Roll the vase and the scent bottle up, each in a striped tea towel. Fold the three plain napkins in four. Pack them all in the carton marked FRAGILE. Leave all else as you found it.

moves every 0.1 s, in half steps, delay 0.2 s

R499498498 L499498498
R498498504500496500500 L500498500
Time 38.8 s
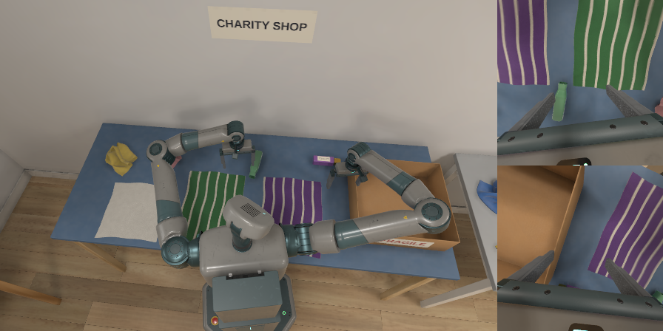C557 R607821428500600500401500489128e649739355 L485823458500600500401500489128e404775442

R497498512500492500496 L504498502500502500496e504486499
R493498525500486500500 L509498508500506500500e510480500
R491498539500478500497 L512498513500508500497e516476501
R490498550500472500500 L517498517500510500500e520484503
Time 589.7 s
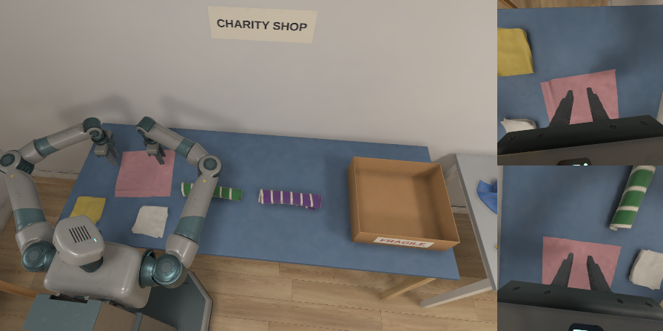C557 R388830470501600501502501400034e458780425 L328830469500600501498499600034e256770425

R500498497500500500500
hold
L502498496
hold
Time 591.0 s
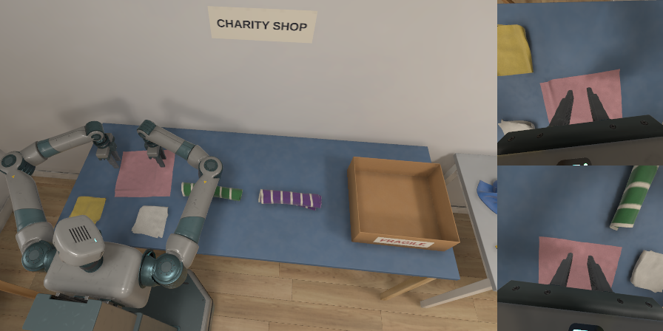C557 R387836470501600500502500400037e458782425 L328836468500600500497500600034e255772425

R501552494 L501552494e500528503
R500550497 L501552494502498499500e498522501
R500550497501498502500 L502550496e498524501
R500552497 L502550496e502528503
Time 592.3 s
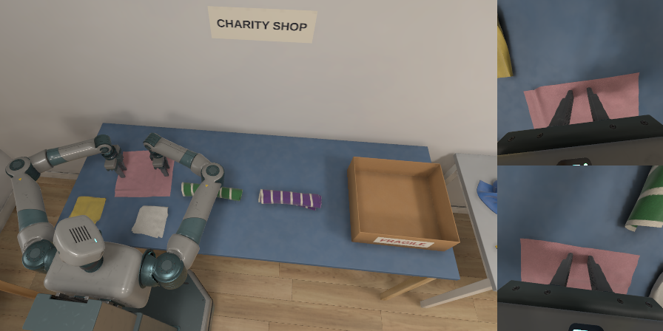C557 R387858469500600500504500400037e459795424 L328858467500600500496500600034e254784426

R500502497 L500500497
R500504497 L500502497
R500506497 L502504499
R502504499500500500487 L503504498500500500490
R502504499 L503506498
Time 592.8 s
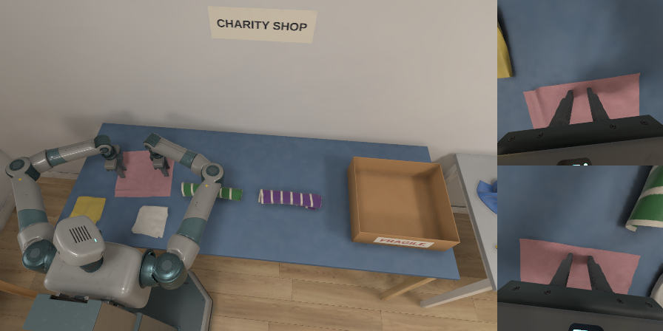C557 R387858469500600500504500400037e459795424 L328858467500600500496500600034e254784426

R502506499
L502504499
hold
R502504499
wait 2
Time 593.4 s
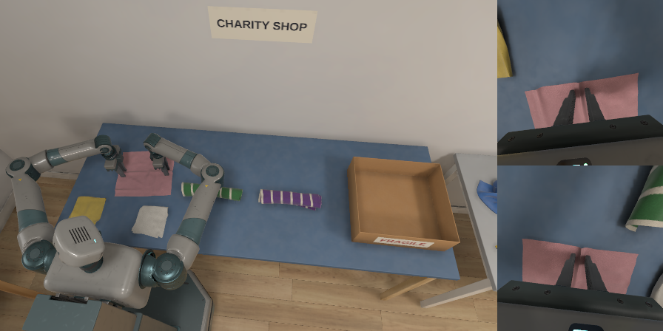C557 R387858469500600500504500400024e459795424 L328858467500600500496500600024e254784426

hold
hold
hold
L500502497
hold
L502504499
hold
hold
hold
hold
hold
R502506499
L502502499
R502504499
L502504499
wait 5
R502506499
hold
hold
R502504499
hold
hold
hold
hold
L502502499
hold
L502504499
hold
hold
hold
R502506499
hold
hold
R502504499
hold
hold
hold
hold
R502506499500500500490 L500502497500500500490
R502506499500500500490 L500502497500500500490
R500504497500500500497 L502504499500500500497
hold
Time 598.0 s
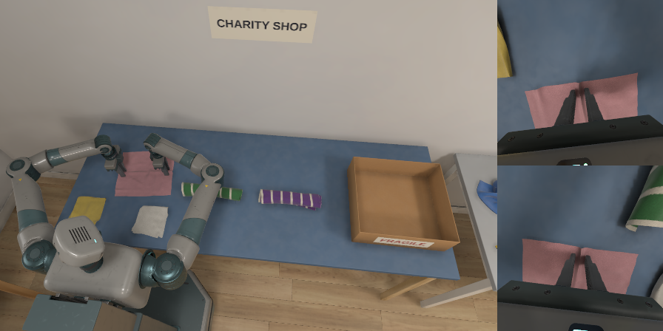C557 R387858469500600500504500400014e459795424 L328858467500600500496500600014e254784426

hold
hold
hold
hold
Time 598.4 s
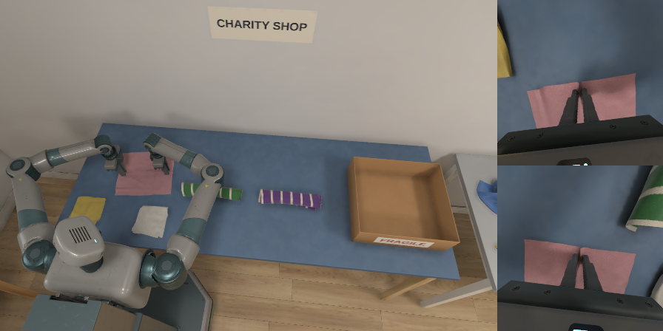C557 R387858469500600500504500400014e459795424 L329858467500600500496500600011e255784426

R502506499500500500494 L500504497500500500494
R502506499500500500494 L500504497500500500494
R502504496
hold
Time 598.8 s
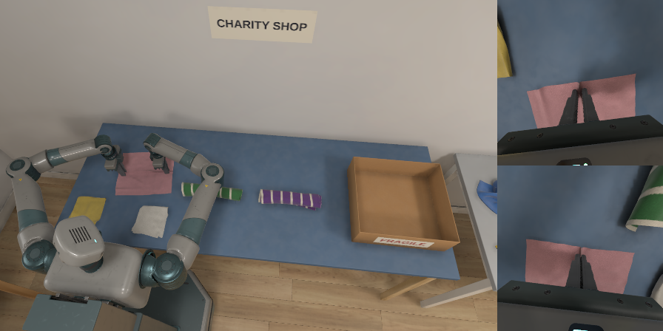C557 R387858469500600500504500400002e459795424 L329858467500600500496500600002e254784426

hold
R502506499
hold
hold
R500504497
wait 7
R503506498
hold
R502504499
hold
hold
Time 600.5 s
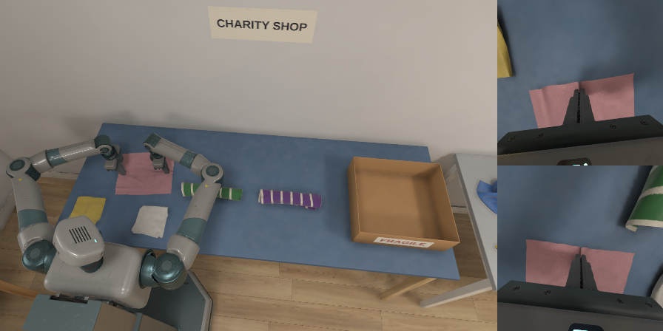C557 R387858469500600500504500400002e459795424 L329858467500600500496500600002e254784426

hold
R500506497
hold
hold
R503504498
L500506497
hold
L500504497
R500506497
hold
hold
R502504499
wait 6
R502506496
hold
hold
R502504499
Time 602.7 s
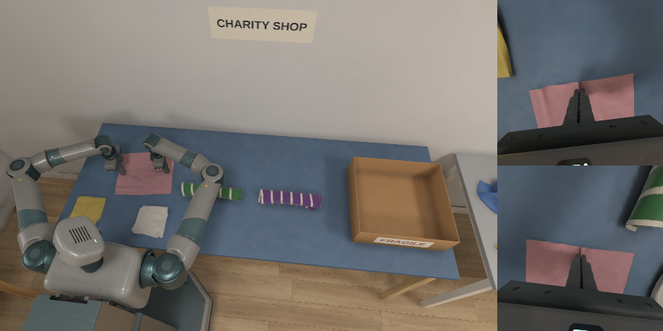C557 R387858469500600500504500400002e459795424 L329858467500600500496500600002e254784426

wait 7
R500506497
hold
hold
hold
R503500498 L500500497
R503494498 L500494497
R502484496 L502486499
R500474497 L502476499
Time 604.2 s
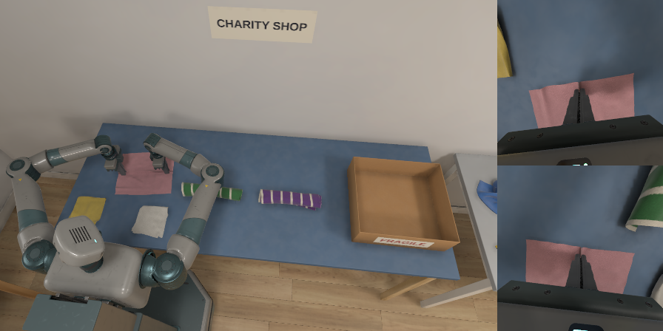C557 R387858469500600500504500400002e459795424 L328858467500600500496500600002e254784426

R502466496 L500468497
R503466498 L500464497
R503466498 L502464499
R502468499 L502468499
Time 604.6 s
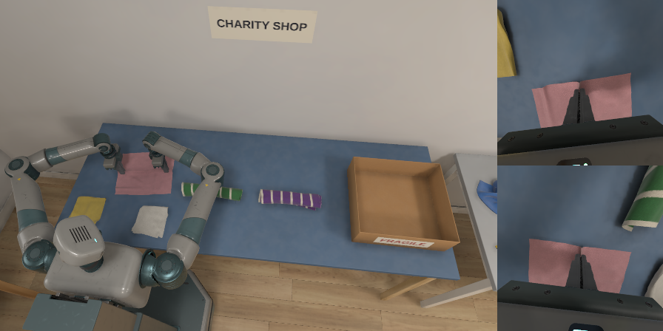C557 R387853469500600500504500400002e459793425 L328853467500600500496500600002e254782425

R500474497 L502476499
R500482497 L500482497
R500488497 L500488497
hold
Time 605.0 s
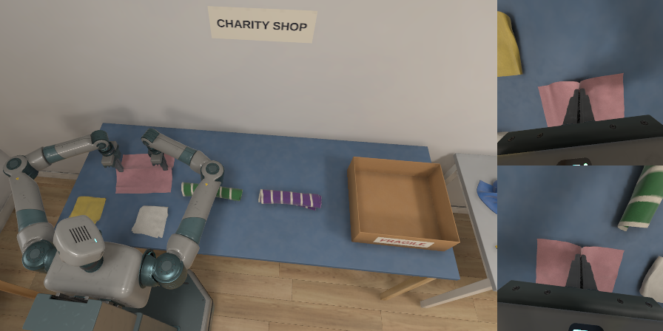C557 R387849469500600500504500400002e459790425 L328849467500600500496500600002e254780425

hold
L502498499
hold
R502498499 L502496499
R502490499 L500488497
R502478499 L500476497
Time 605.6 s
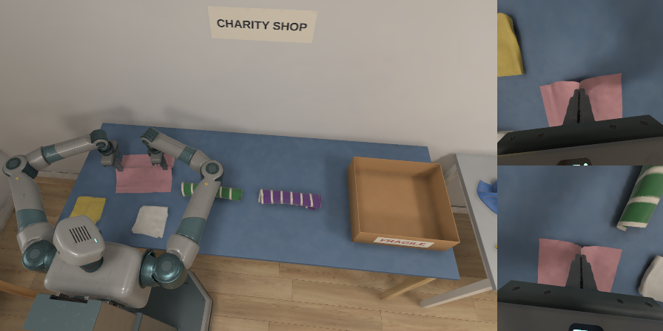C557 R387848469500600500504500400002e459790425 L328848467500600500496500600002e254780425

R500462497 L500462497
R500450497 L503450498
R502442496498502501500 L503440498e508468501
R503436498 L502436499500502500500e507462500
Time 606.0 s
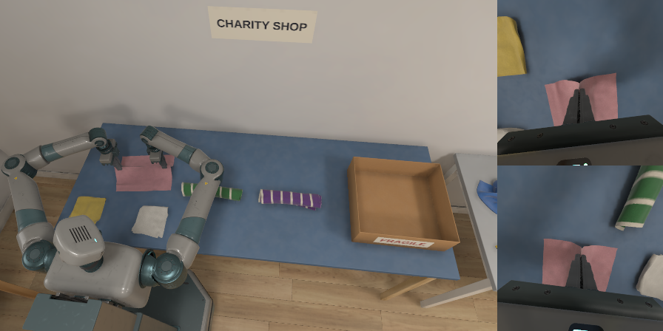C557 R387842469500600500504500400002e458787425 L328842467500600500496500600002e254777425

R502436499 L502434499e507466500
R502436496500504500500e494458499 L503436498500504500500
R506434488500512500500e507442492 L508436504498512501500
R515434479500518500500e516434488 L516432511500520500500
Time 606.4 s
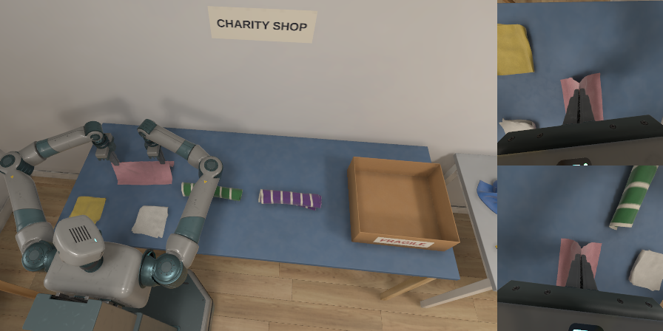C557 R387831469500600499503499400002e458780425 L328831467500600500497500600002e255770425

R522440469500524500500 L523440518500524500500
R524454465500526500500 L528452521500526500500
R521472462500530500500 L531472525500528500500
R517486463500532500500 L532486526501532502500
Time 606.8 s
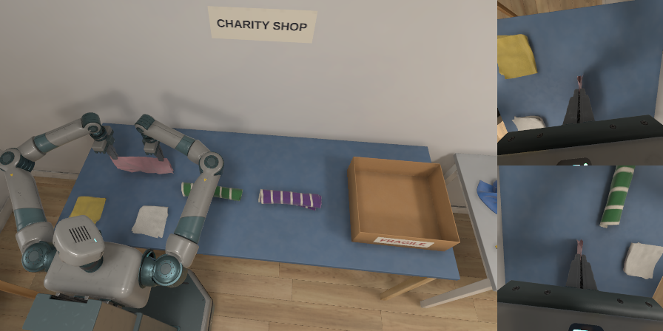C557 R390821465500600500489500401002e462770422 L332820470500600500511500599002e260766426

R514494462500534500500 L533496528501534502500
R511496462500534500500 L536498528501534502500
R513498460498534501500 L540498530500534500500
R512498459498534501500 L543496531500536500500
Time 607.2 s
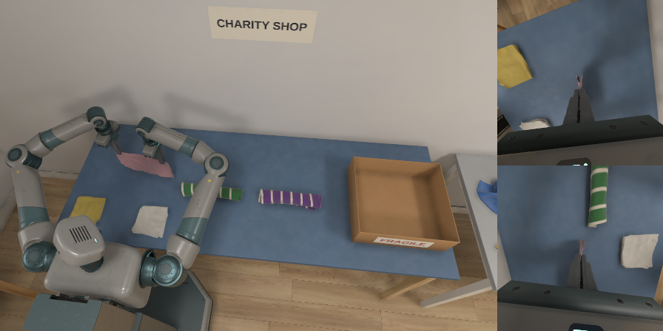C557 R393819458500600501469500405002e467769420 L338819476500600499531501595002e267765430

R512498459498536501500 L545496531502536499500
R511496462500536500500 L547496530502536499500
R510496463500536500500 L546498528502534499500e559498519
R507498462499534498500 L547498527503534500500
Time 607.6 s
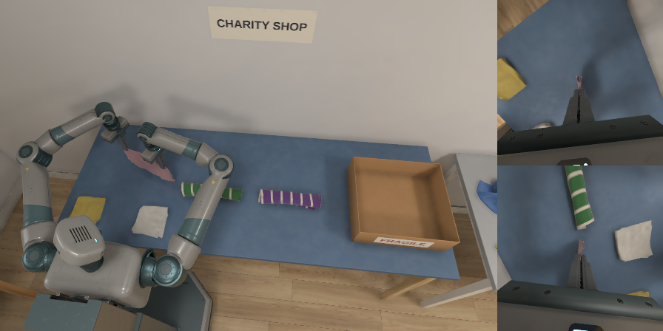C557 R395819452499600500448500415002e472768418 L346819482500600499552501586002e277766434

R508498464497534500500 L549498523503534500500
R506498468498534501500 L551498519502534499500
R505498474500534500500e511488492 L551498515500534500500
R504498475500536500500e510488493 L550498513500536500500
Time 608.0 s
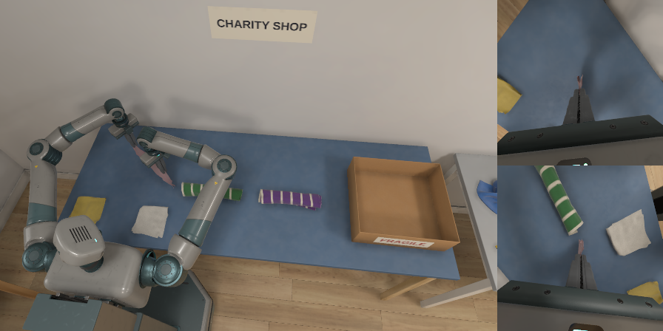C557 R396819446500600500433500426002e474768417 L353819486500600499567501574002e285765436

R502498476500536500500 L550498510502536499500
R499500478500536500500 L552500509502536499500
R497500480500534500500 L553502508502534499500
R496502481498534501500 L555502507501534502500
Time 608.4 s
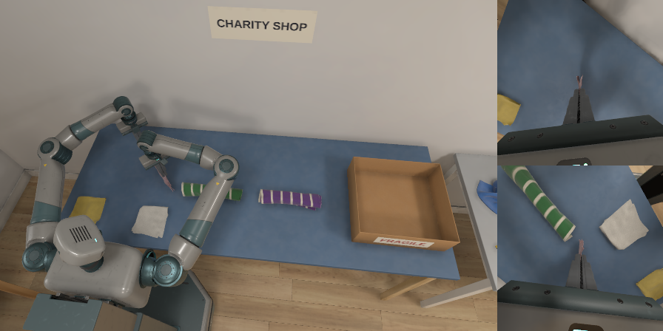C557 R397819442500600501416500445002e476765416 L364819489500600499584500555002e297766438

R496502481498534501500 L555502507503534500500
R493504480500534500500 L556502506502536499500
R490504483500534500500 L556504506502536499500
R488504484500534500500 L556504506500534500500e570502498
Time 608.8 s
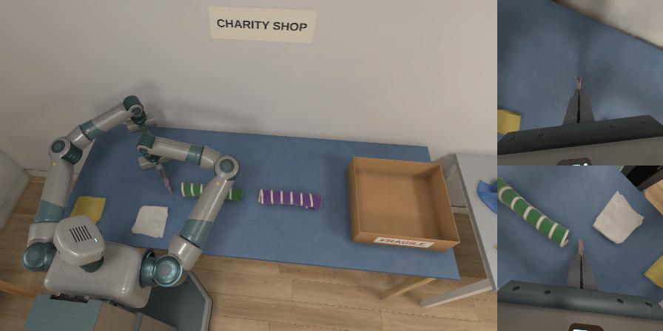C557 R396819439499600500407499462002e477765415 L373819491500600500593501538002e305766439

R488506487500536500500 L559506506500534500500e572502494
R488506487500536500500 L559506506502534499500
R486506488500534500500 L558506504502534499500
R484504489500530500500 L554504505502530499500
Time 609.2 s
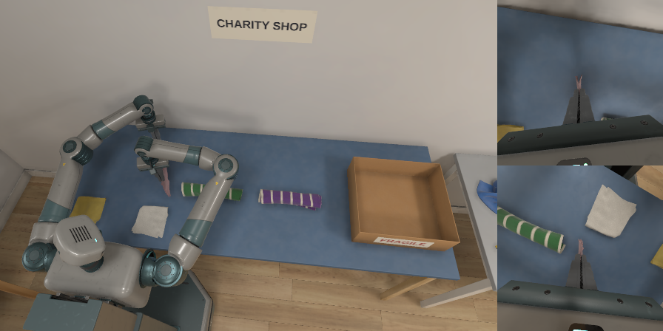C557 R394821436500600501401500484002e476764415 L383821492500600499599501516002e317766439

R487504492500524500500 L544504502502524499500
R491504494500518500500 L531502502502518499500
L517500500
hold
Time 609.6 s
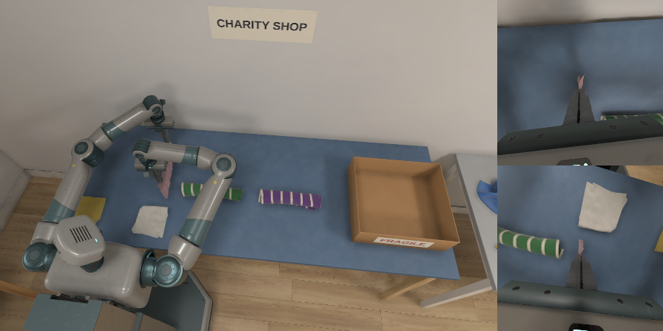C557 R392822435500600501400500502002e474763416 L393822493500600499600500498002e329767438

hold
hold
hold
hold
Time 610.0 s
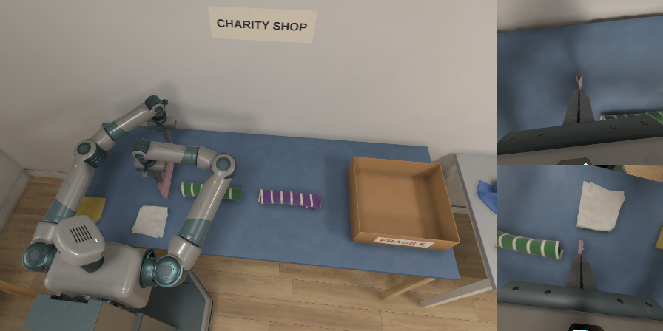C557 R392822435500600501400500505002e474763416 L395822494500600500600500496002e331768437

R496498498 L495500496
hold
hold
hold
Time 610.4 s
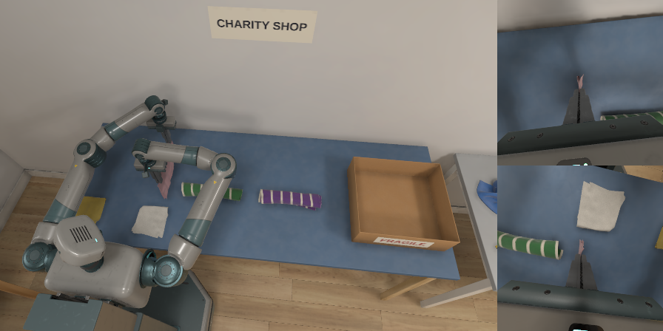C557 R392822435500600501400500505002e474763416 L394822494500600500600500496002e331768437

hold
hold
hold
hold
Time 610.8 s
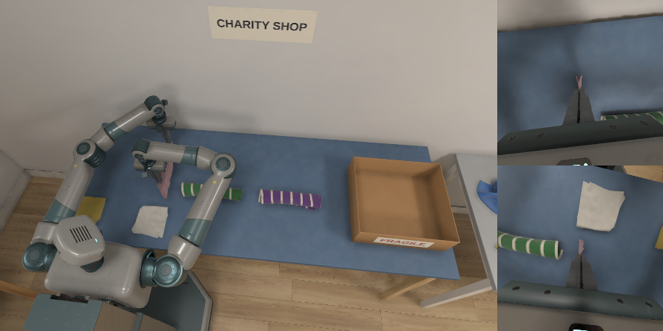C557 R391822435500600501400500505002e474763416 L394822494500600500600500496002e331768437

hold
hold
R490500497500500497500 L490500497
R482502499499500496500 L480502497500502497500
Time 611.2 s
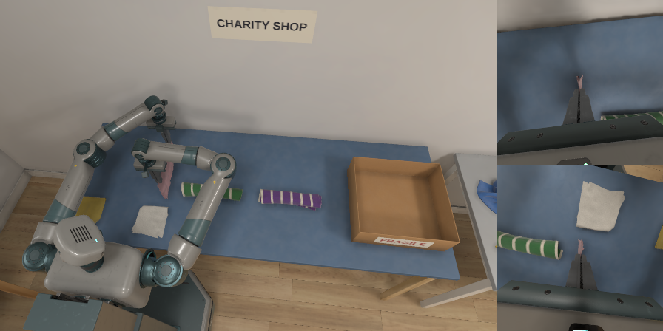C557 R391822435500600501400500505002e474763416 L394822494500600500600500496002e331768437

R469506498500500493500 L467506499500502493500
R460510500499500488500 L457510499499500488500
R452516498500500487500 L452516498499500486500
R448520501499500486500 L449518498499500486500e420518509
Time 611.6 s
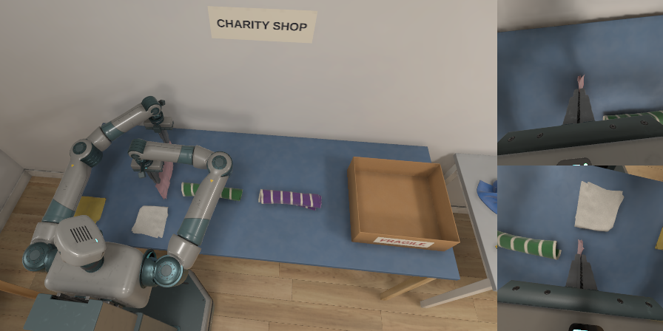C557 R387823435504600500400504505002e467762419 L390824494503600500600497495002e323769439

R450522500499500486500 L450520500499500486500e422520505
R453524500499500486500 L454524499499500486500
R457528499501500484500e426500517 L457528499498500484500
R458532501501500484500 L457532499498500484500
